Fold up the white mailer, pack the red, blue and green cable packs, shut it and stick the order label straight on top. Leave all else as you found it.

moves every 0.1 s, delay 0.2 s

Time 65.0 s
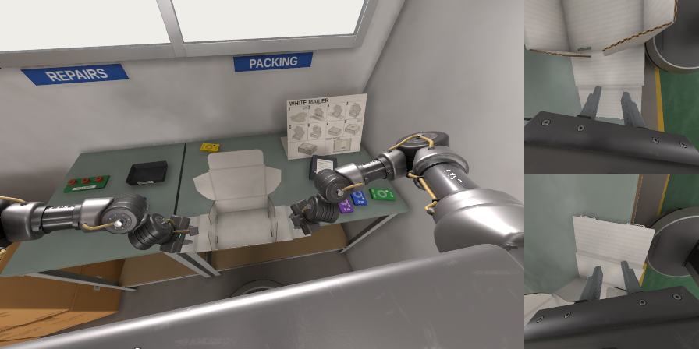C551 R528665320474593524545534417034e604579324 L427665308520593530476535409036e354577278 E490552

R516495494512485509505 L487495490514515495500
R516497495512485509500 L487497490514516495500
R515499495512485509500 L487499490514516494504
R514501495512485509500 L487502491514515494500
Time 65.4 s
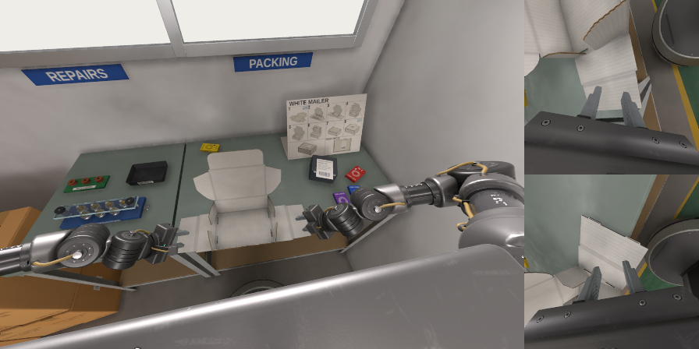C551 R535663318458585532556552435039e627582302 L421663304534585541461552424036e342577254 E490552

R514503495512485510500 L488504490514515495505
R514505494513485510500 L489506489514515495500
R514507493513485509504 L489507489514516495500
R513509492512485509500 L489509489514515495500
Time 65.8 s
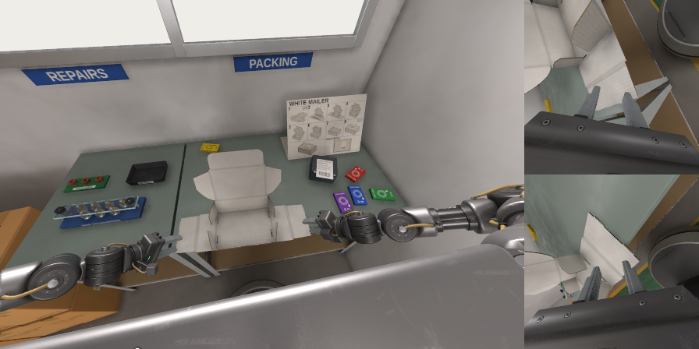C551 R541664315441573534560568458039e637581287 L416664300549573548452568445041e339576240 E490552

R512510492512485509505 L490510489513515495500
R512512492512484508500 L490512489513515495500
R512512492511485508506 L491511489513515495504e503507503
R513512492511485508500 L491512488513515495500e504510504
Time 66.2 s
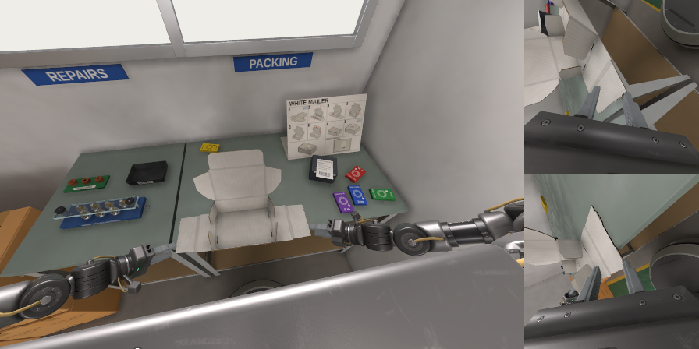C551 R546668312426559532558580484044e639581281 L412668296564559548448580470041e338577235 E490552

R512511491510486508500 L491511490513514495500e504511504
R507507495507491506500 L494508492508509497500
hold
hold
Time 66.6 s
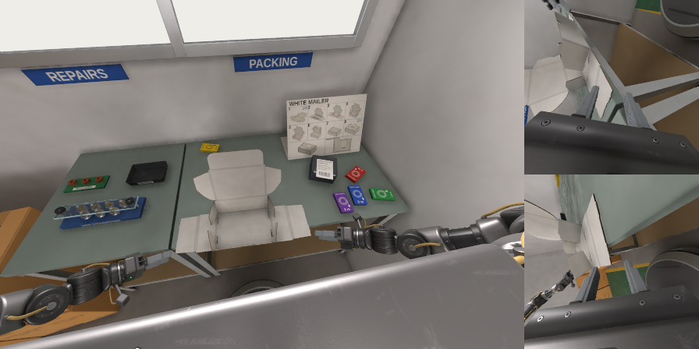C551 R550672309416548524550586505045e639583280 L408672291576547544450586493045e340580236 E490552

L501499500500500500500
hold
hold
hold
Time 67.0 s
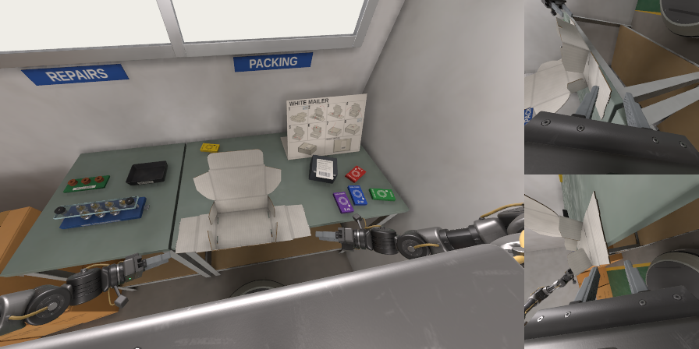C551 R550672309415547524550587506045e638584280 L409672291577547544450587494045e340580236 E490552

R482503504e492508510 L513504510
R466505507 L526507518500501500500
R463505509 L530506520
R474503507500500500480 L522503515500501500479
R485497503 L513497507500500500500
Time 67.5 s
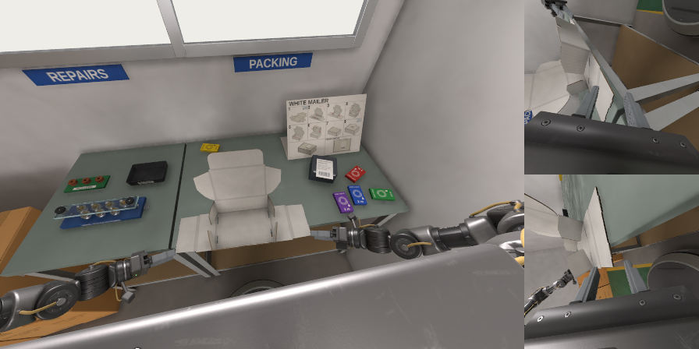C551 R542674311415547524550587506045e634589285 L415674296577547543450587495045e342585242 E490552

R494491500500500500462 L506491502500500500462
R498487499 L503487499
R498488499 L502488500
R500493500500500499500 L500494500
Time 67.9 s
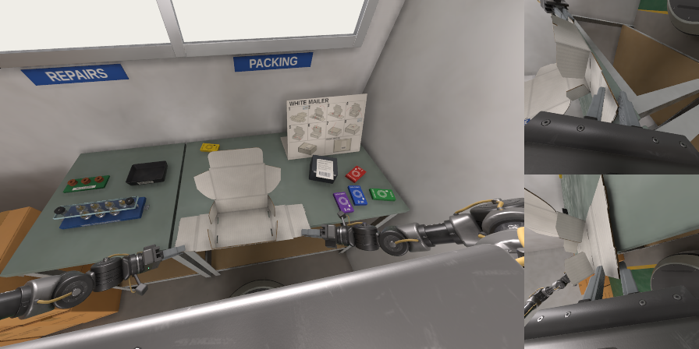C551 R536672312415547524549587506013e633589286 L420672299577547543450587495011e342585243 E490552

hold
hold
hold
hold
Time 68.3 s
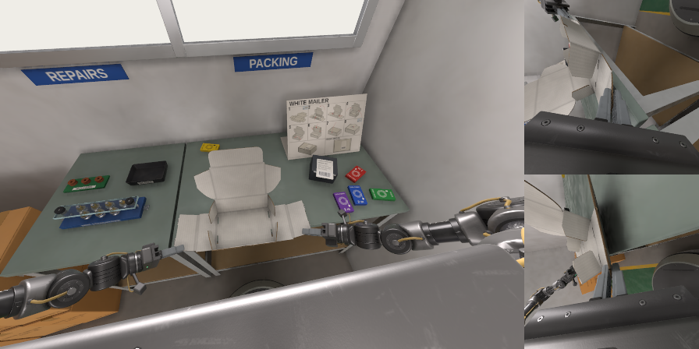C551 R536669312415547524550587506005e634587286 L421670298577547543451587495006e342583242 E490552

hold
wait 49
R498491500501500492500 L502490501499499508500
R495481502502500484500 L505480503498499516500
R491475513503500481500 L506475514498500519500
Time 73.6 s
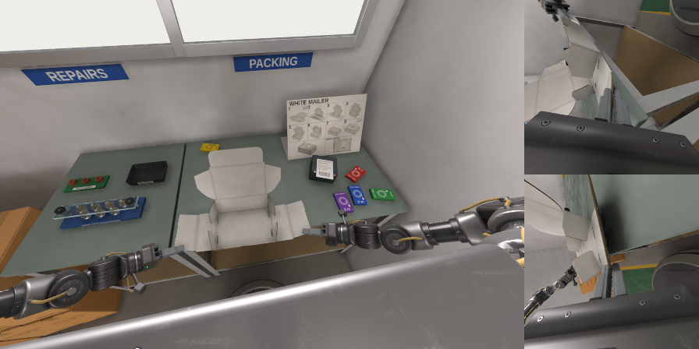C551 R536669312415548524550586506005e635586286 L421670298577547543450586494006e341582242 E490552

R488477527503499482500 L507477526497500518495
R484479540503498483495 L507479538497499517500
R482481547502498483500e475485546 L508481545497499517500e509488545
R480482549502499483500e467483552 L510482547497499517500
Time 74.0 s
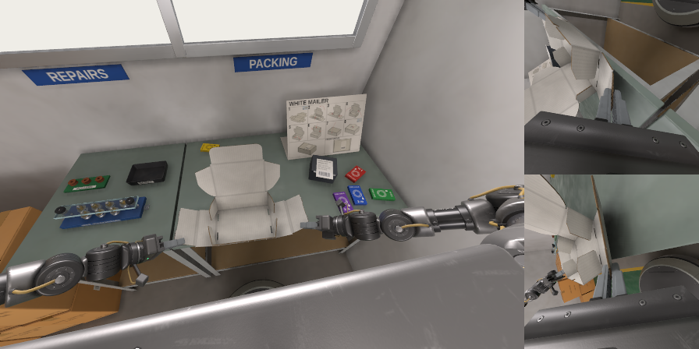C551 R532660320430566526570571509004e633580295 L423660306562566542430571491004e340575249 E490552

R479483547502499482500e459480556 L512483547497499517500
R478484540503498482500 L515484541497500517500
R478486530502498482500 L517486532496500517500
R477487515502498482500 L520487520496501518500
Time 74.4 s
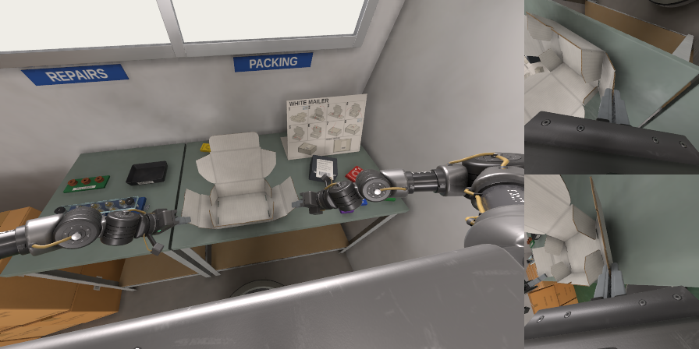C551 R525653338447581527585551511002e618572316 L427653324543580541415552487002e347570271 E490552

R478489503502499481500 L521489509495501519500
R478491496502499480500 L522492503495501519500
R477493496502499480500 L523493502495501519500
R477495496502499480500e407470527 L524495503495501519500e575475558
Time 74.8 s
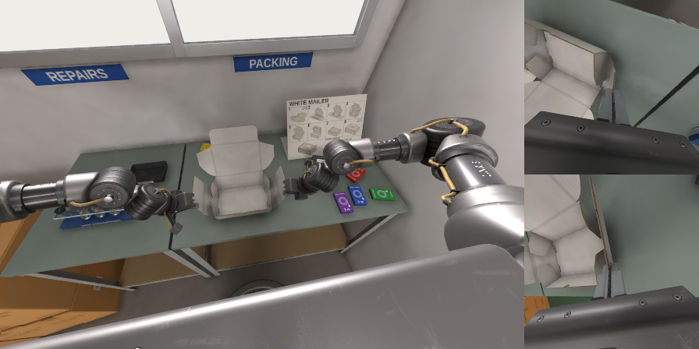C551 R517648344469590531595528514002e593563334 L434648331520590538405528486002e365562296 E490552

R477497495502499480500e404466518 L524497503495500519500e584472551
R477499495502500480500e405468507 L524499503495500519500e587472543
R480500495501500482500e419478498 L521500502496500517500e578478530
R494501498499500495500e478494499 L506501500498500505500e526487509
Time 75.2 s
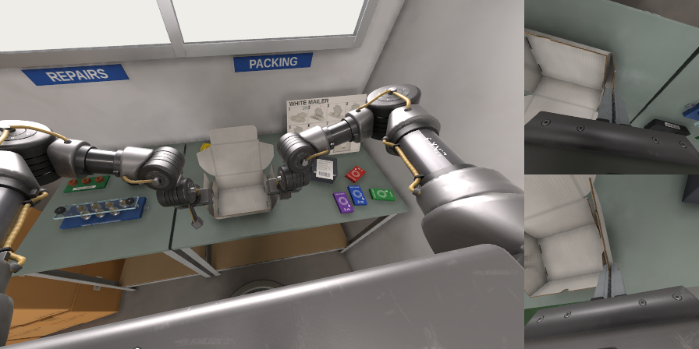C551 R508645343495594535599500515002e556551342 L443645333496594535401501485002e397551316 E490552

R509503501497500509500e540507503 L491502497500500491500
R520504502496500518500e579514501 L481504495502500482500
R520505501495500519500 L481505495502500480500
R520507501495500519500 L480506495501500480500
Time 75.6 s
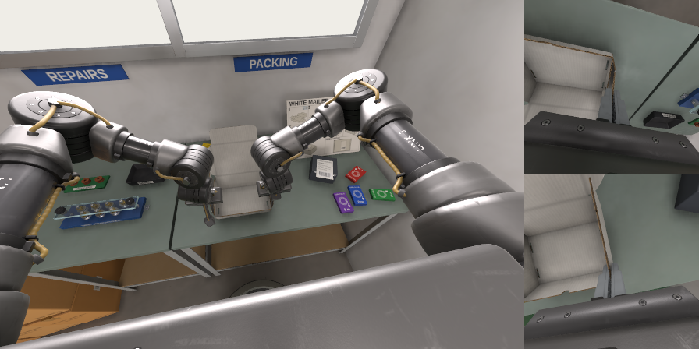C551 R507645343496594535599499515002e562551342 L444645333494594535401499486002e392549314 E490552

R519508501495500519500 L480508495501500480500
R519510501495500519500 L481509495502500480500
R519510502495500519500 L482510496502500481500
R519512502496500520500 L482512497502500481500
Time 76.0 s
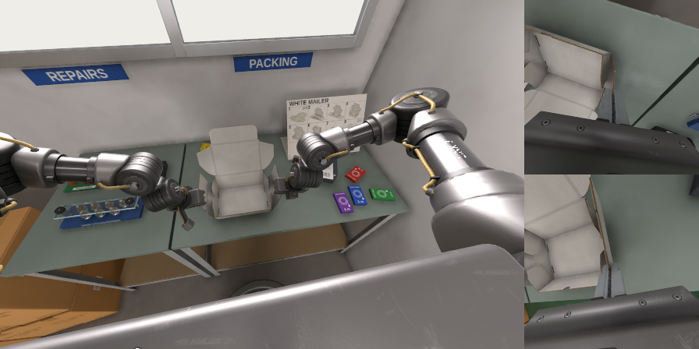C551 R515647344471591531596525515002e596560333 L436647331519591538404526486002e362559294 E490552

R517512503497500519500 L483512498503500482500
R511508502498500512500 L488508499502499488500
L495503500501499495500
hold
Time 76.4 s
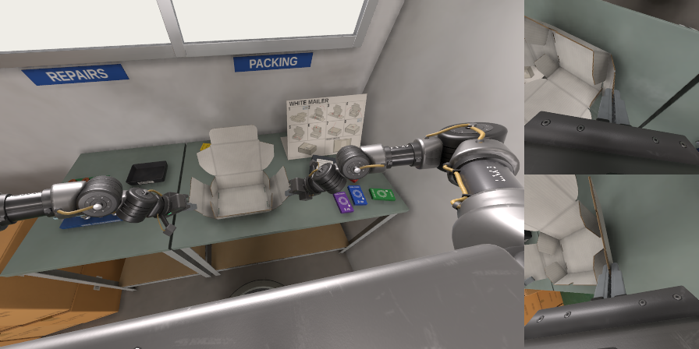C551 R522651345449582527586550513002e616569319 L429651330541582540414550488002e349566275 E490552

R500501500500500500500
hold
hold
hold
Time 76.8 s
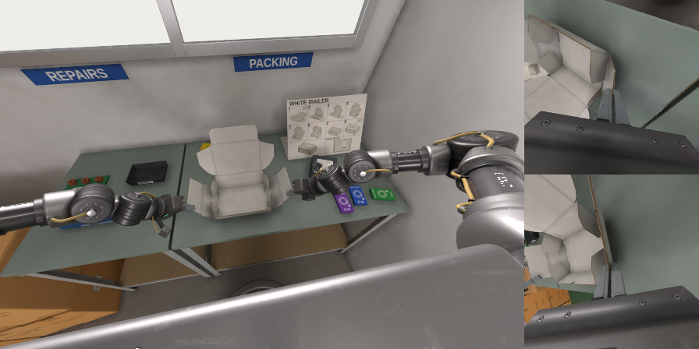C551 R523651345447581527585551513002e617569318 L428651330543581540415552487002e349567274 E490552

R500500500500500500511 L500501501500500500511
R500500500500500500524 L499501502500500500524
L500500502
R502497499500500500518 L499496501500499500510
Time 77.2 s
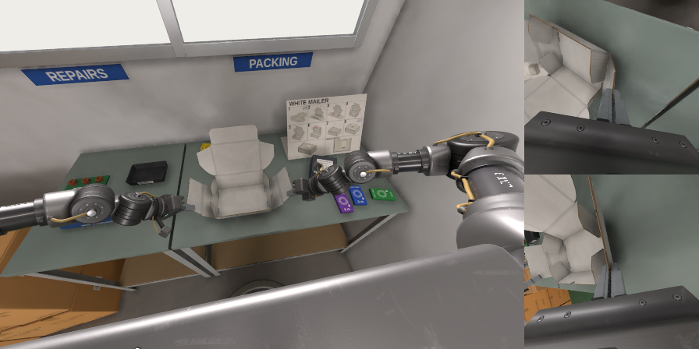C551 R523651345447581526585551513004e617569318 L428652330543581540415552488014e349567275 E490552

R511484495 L492482494500498500500
R522473493501500500491 L485468488499496500507e488477484
R533479501503502502500 L489469491496491500500e493473495
R539495512504503505480 L497479500493486501506e504479513
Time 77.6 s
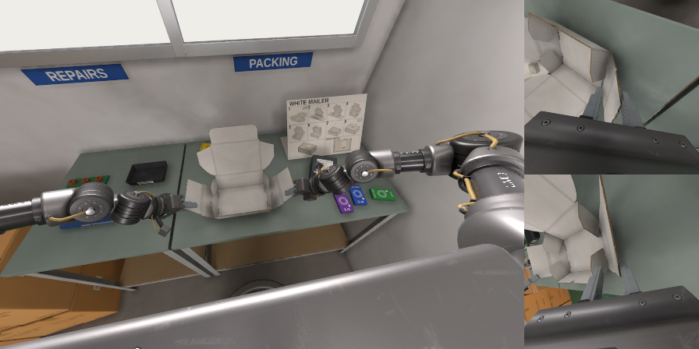C551 R526648343447581527585551513030e622565314 L426647329542581541416552486038e346562271 E490552

R539512524505504506500 L504488509491483501500
R532519532506505507491 L506492514491482501507
R516525536506505507500e500513496 L506496513491482500500
R502525534506504506500e489518507 L506499510491482500507
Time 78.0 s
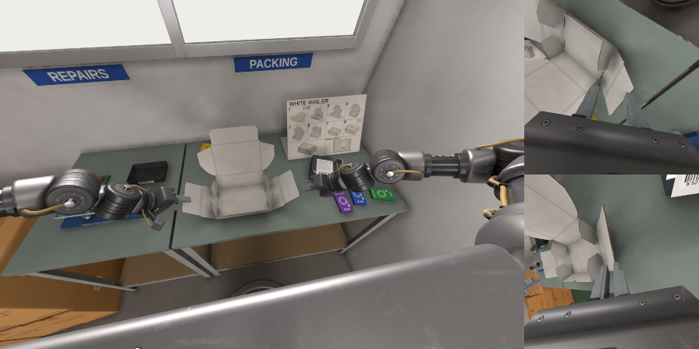C551 R540647350444575534582556512003e631566304 L425639330534585541420549465051e349555279 E490552

R495517522504503504500 L507502509491482500500
L508504510491482501507
L510505510491482501500
R500500500 L511505509491482501507
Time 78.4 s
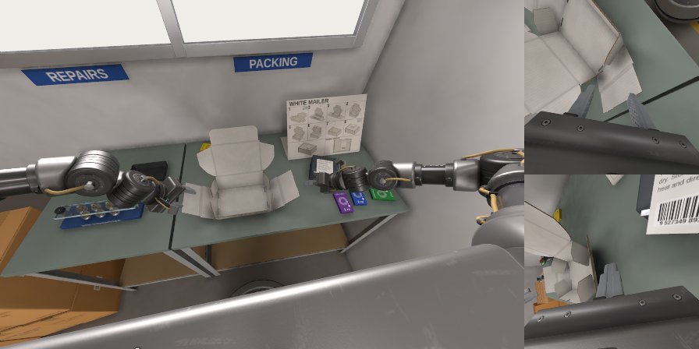C551 R543655360440569541578561512000e629571305 L428639334523590537432542440065e359552291 E490552

L510506509492482500500
L509507509492482500506
L509509509491482500500
L510509509491482501507
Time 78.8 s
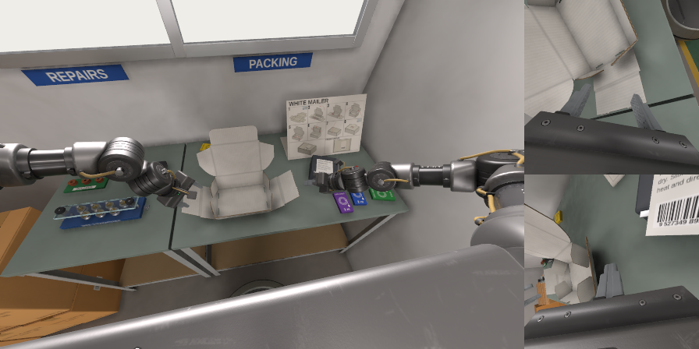C551 R542655361440569542578561512000e628571305 L431641338514594531450533420078e369552301 E490552

L510508509491483501500
L511508509491482501507
L510508509492482500500
L510509509492482500507e525502514
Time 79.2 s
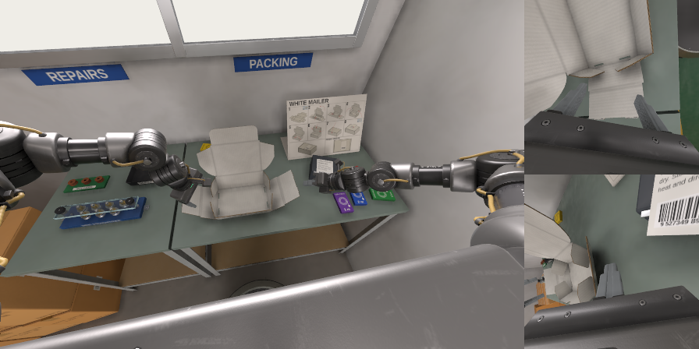C551 R542655361440569542578561512000e628571305 L435645342506598521471522407092e380553308 E490552

L509508509492483500500e527503514
L510508509491483501507
L511508509491482501500
L510508508492483500500
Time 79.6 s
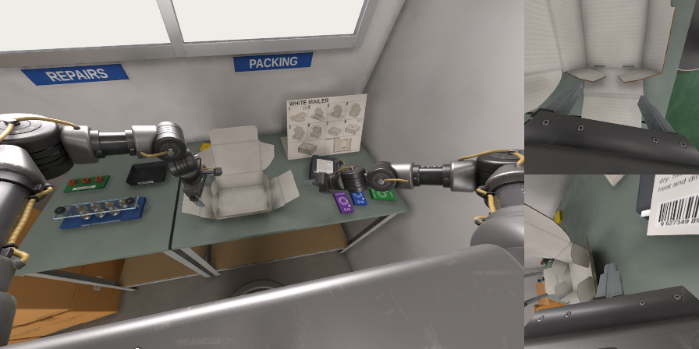C551 R542655361440569542578561512000e628571305 L440648346502599510496510401106e391554314 E490552

L506505505495489500500
hold
hold
hold
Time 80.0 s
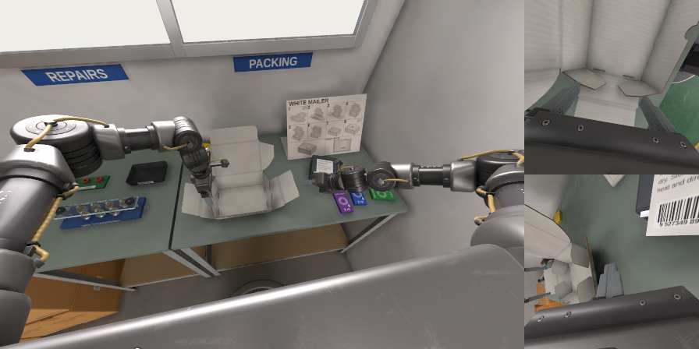C551 R542655360440569542578561512000e628571305 L443651348500600500515500401106e398557316 E490552

hold
R481510496500500497500 L498507499501501500503
R464518493501500495500 L497513497
R468515493 L497515497
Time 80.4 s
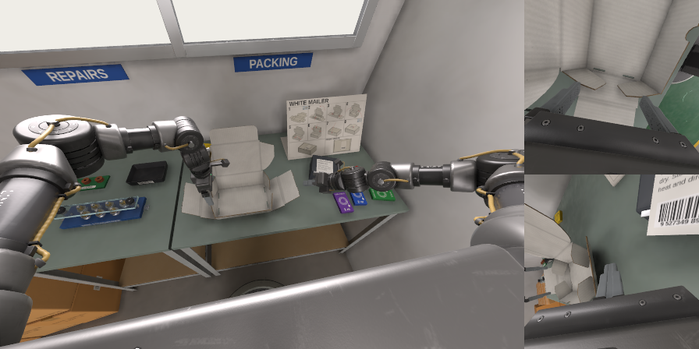C551 R542655361441569542579561511000e627572307 L443651348500600501515501401106e398557316 E490552

R485504498501500498520 L499512499
R491490505501500496500 L503506500
R486480510501500492540 L507504499
R480477514501500490500 L507505500
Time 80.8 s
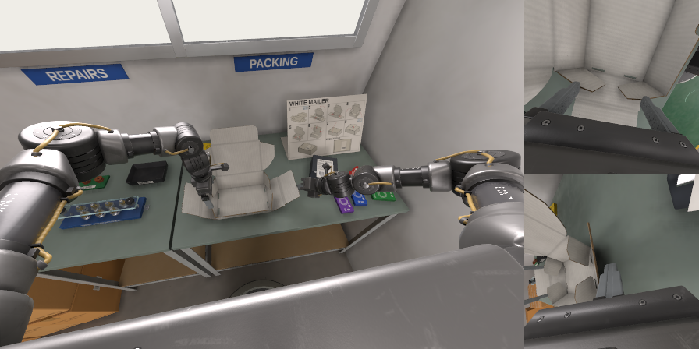C551 R532660359444571543582556512000e621576312 L443655348500600501514501401109e398560316 E490552

R476480514501500490540e473482528 L505505501501500500496
R475483513501500492534 L504505501
R477485512501500494500 L506506500501500500486
R486491508 L506506499
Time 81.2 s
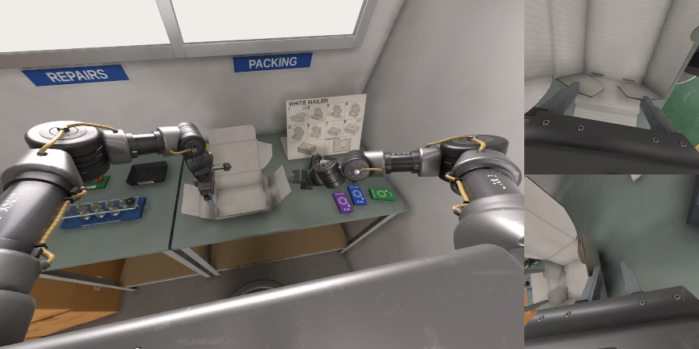C551 R523651364453577544588546513048e611570323 L445656348500600501514501401104e400560316 E490552

L504506499500500500491
L502507499
L501506499500500500491
L500507499
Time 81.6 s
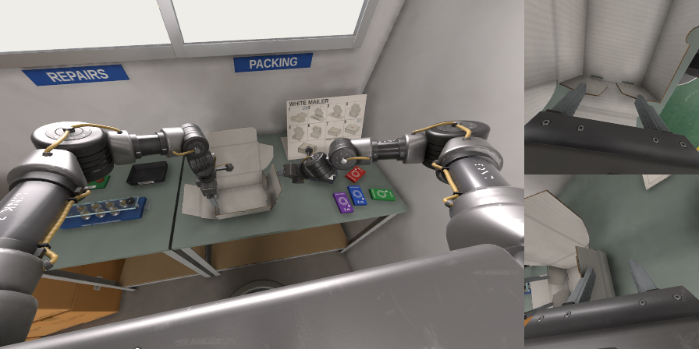C551 R519648367457579544590542513060e606568326 L446656348500600502514502401085e401561317 E490552

L500506499500500500490
L500507498
L500506499499500499491
L500507498
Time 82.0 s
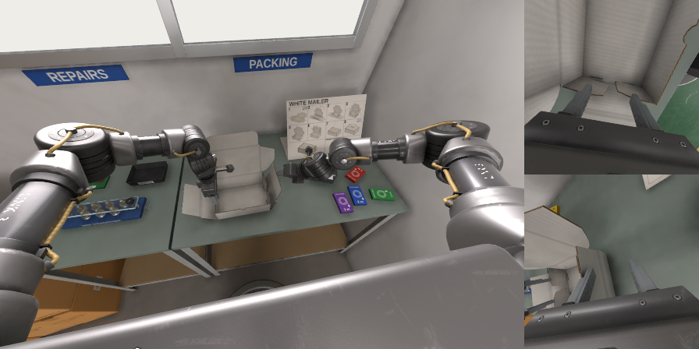C551 R519648367457579544590542513060e607568326 L446657348499600502514502401064e401562317 E490552

L500505499498500500492
L500506499498500500500
L501505499497500499500
hold
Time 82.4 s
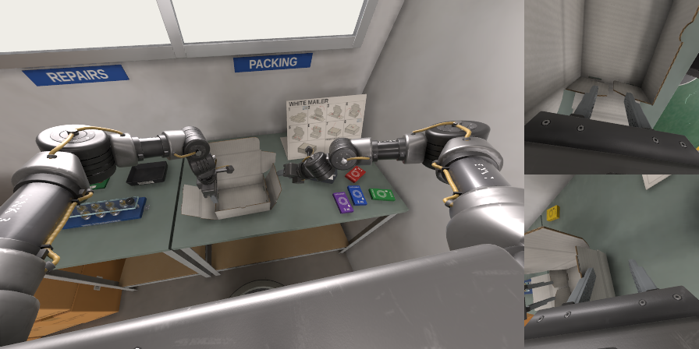C551 R519648367457579544590542513060e607568326 L446659348500600501514501401045e402563317 E490552

hold
hold
hold
hold
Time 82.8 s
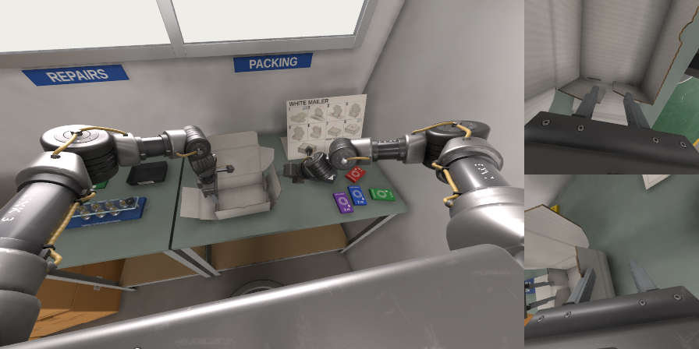C551 R519648367457579544590542513060e607568326 L446659348500600498514498401045e402563317 E490552

hold
L500503498501500500495
L501504497501500500490
L501505497
L500506498500500500495
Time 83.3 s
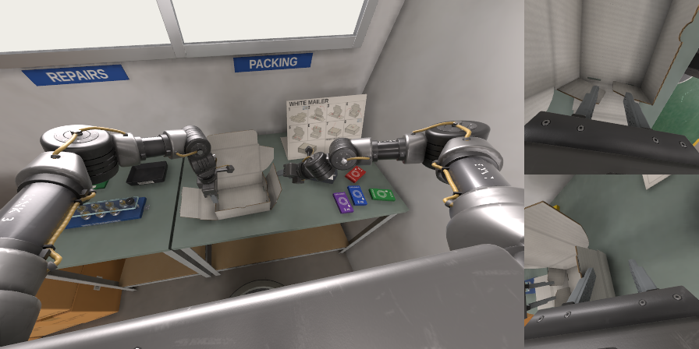C551 R519648367457579544590542513060e607568326 L446659347500600498514498401035e402563317 E490552

L501507497
L500508498
hold
hold
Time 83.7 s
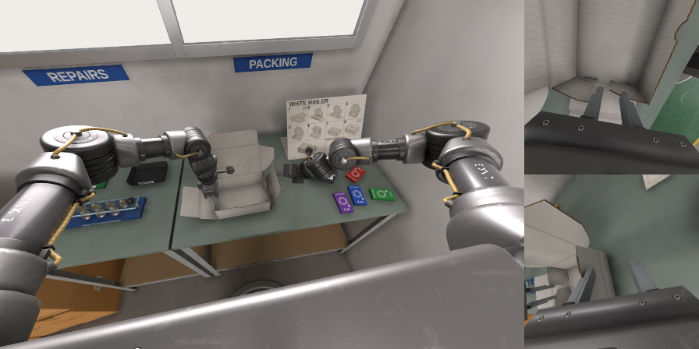C551 R519648367456578544590542513060e606568326 L447659347500600498514498401029e402563317 E490552

L501508496500500500495
L501509495500500500490
L501510496501500500500
L501511497501500500494
L501512496
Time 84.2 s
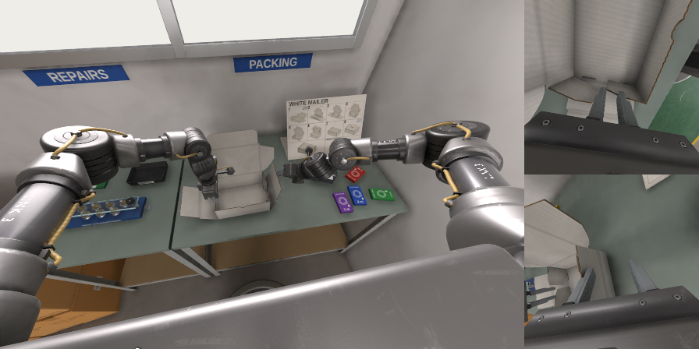C551 R519648367457578544590542513060e607568326 L447659346500600498514498401019e401563317 E490552

L501513498
hold
L501513498
hold
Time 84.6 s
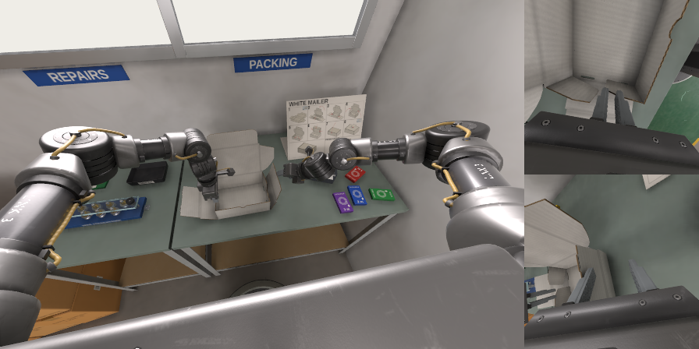C551 R519648367456578544590542513060e607568326 L447659345500600498514498401013e401564317 E490552

hold
L500496498500500499505
L499482499501499499523
L497478503
L496485504501499500531
L495493504
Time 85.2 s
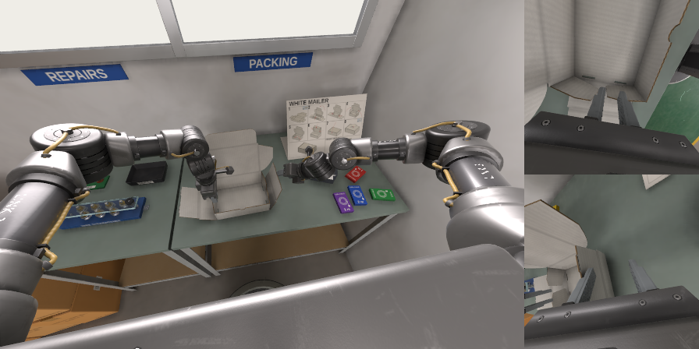C551 R519648367456579544590542513060e607568325 L447654344500600499515499401036e399560316 E490552

L495497505501499500522
L495499506501499500500
L495499506501499500522
L494499505501499500500e498495500
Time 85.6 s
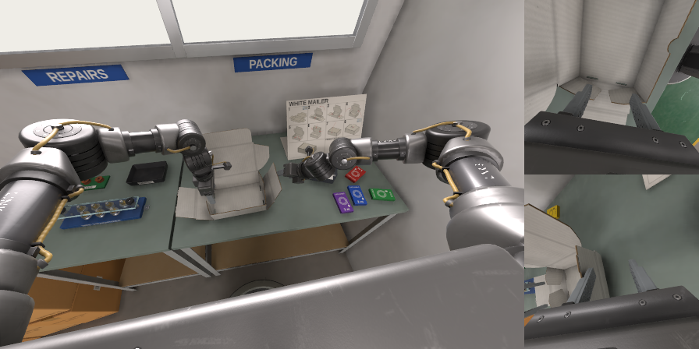C551 R519648367456579544590542513060e607568326 L445652346500600500516500401072e398559316 E490552

L495499504501499500500
L497499502
hold
hold
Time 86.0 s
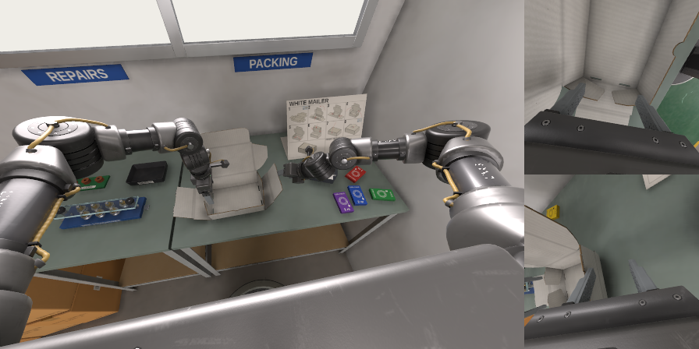C551 R519648367456579544590542513060e607568326 L443651348500600501517501401090e397557316 E490552

hold
L484506499501498501503
L471512498501497501500
L475516498
L490515499
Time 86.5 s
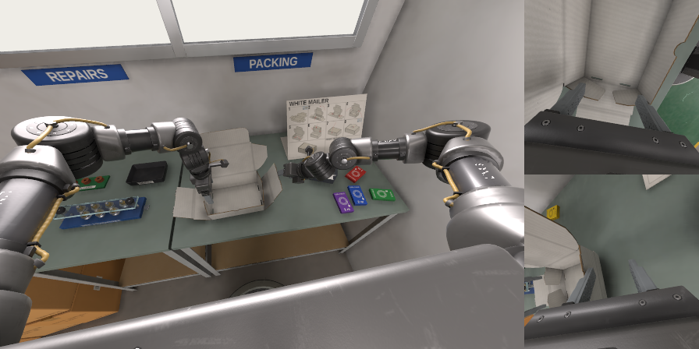C551 R518648367456578544590542513060e606568326 L438653348499600502519502402093e393558314 E490552

L501509501
L506504501500500500497
L508505501500500500500
L506506501500500500492
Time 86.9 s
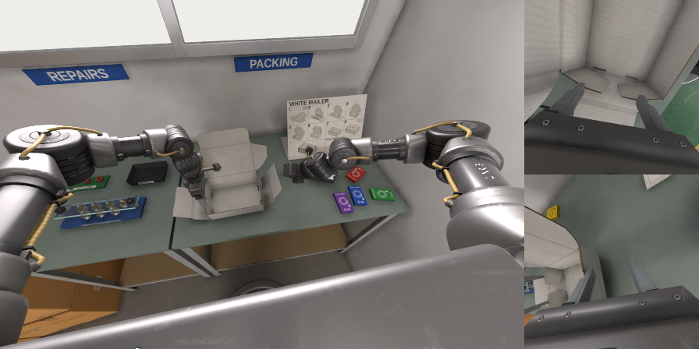C551 R519648367457578544590542513060e607568326 L435657349499600502520502402092e393561314 E490552

L504506500
L502505500499500500494
L502506499
L502505500499500500495
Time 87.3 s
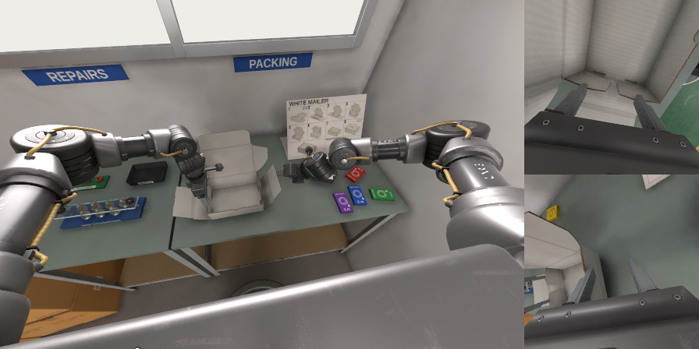C551 R519648367457579544590542513060e607568326 L437657349499600503520503402077e394561315 E490552

L501506499
L500505500499500499495
L500506499
L500505500499500499495
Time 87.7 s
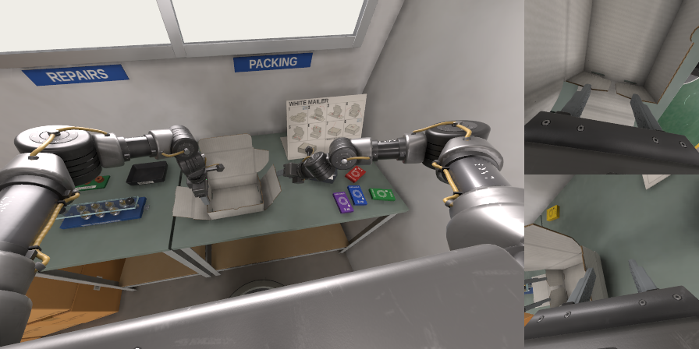C551 R519648367456579544590542513060e606568326 L437658348499600502520502402066e394562314 E490552

L501506499499500500500
L500505500499500500494
hold
L500505501
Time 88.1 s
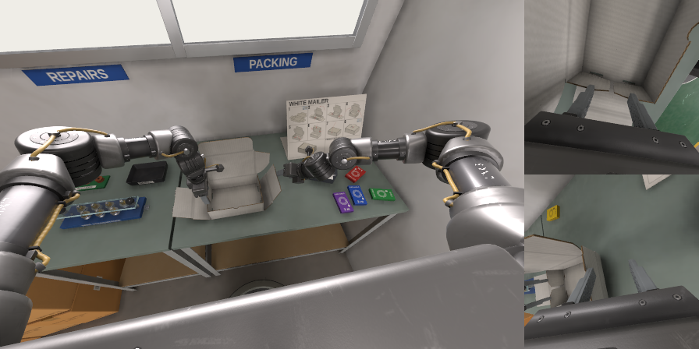C551 R519648367457578544590542513060e607568326 L437658348499600500519501402055e395562315 E490552

hold
hold
R486501504500499500500
R472501506500498500500
R464500504
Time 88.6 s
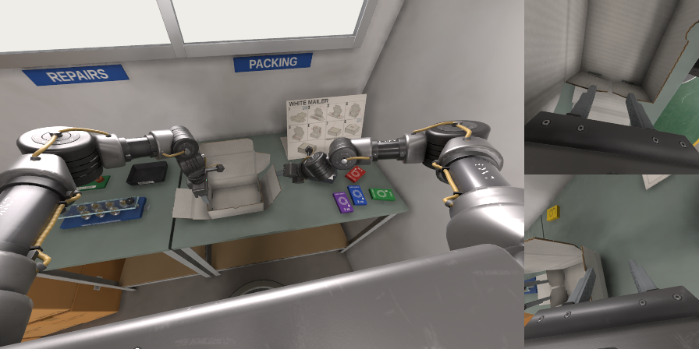C551 R517648367456578544590542514060e605568327 L437658348499600500519500402054e394562315 E490552

R464499500
R465502497e468503513
R466506495e467504512 L500505501500500500500
R468512495
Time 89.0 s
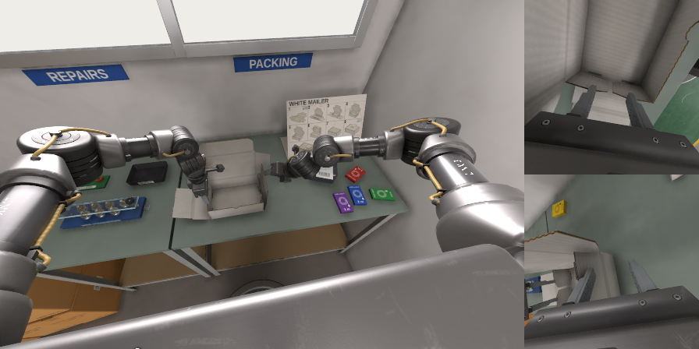C551 R503648368456578543589542515060e593570333 L437658348500600500519500402054e395562315 E490552

R469517495
R474523496500499498500
R479526497500499496495
R488525498501499489500
